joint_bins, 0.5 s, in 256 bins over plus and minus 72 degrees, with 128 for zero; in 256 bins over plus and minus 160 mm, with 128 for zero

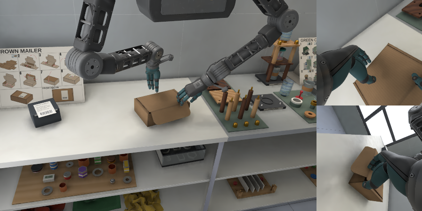R joints -15 57 -79 114 -55 -16 23, 52 -99 93, 42 13 -90, -16 98 7, 50, tips 15 15 125, 21 80 125, 4 80 125, -12 80 122. L joints -15 28 -61 119 -15 -72 56, 166 23 128, -29 0 -96, -93 21 29, 50, tips 15 -14 124, 21 -79 125, 4 -79 125, -12 -80 122. Torso joints 610. Base. Camera -872 456 762, 77 -33 -55, -37 -93 5

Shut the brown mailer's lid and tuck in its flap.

128 128 128 128 128 128 128 133 128 128 128 128 128 128 128 128 128 128 128 128 130 107 133 105 121 119 146 132 128 128 128 128 128 128 128 128 128 128 128 128 128 128 128 128
